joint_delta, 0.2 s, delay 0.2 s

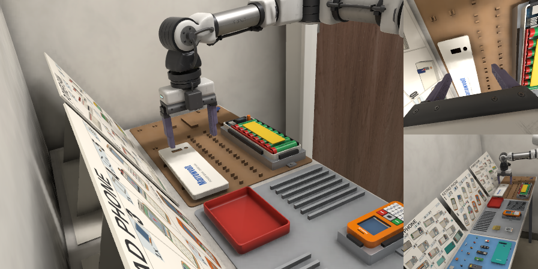R joints 70 92 -92 105 -88 88 -79, 711 -151 70, -1 0 -100, -92 -40 0, 92. Torso joints 615. Base. Camera 670 556 405, 3 -90 -43, -99 2 -10

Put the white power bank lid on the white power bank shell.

R459488485451482487497500 B500500500
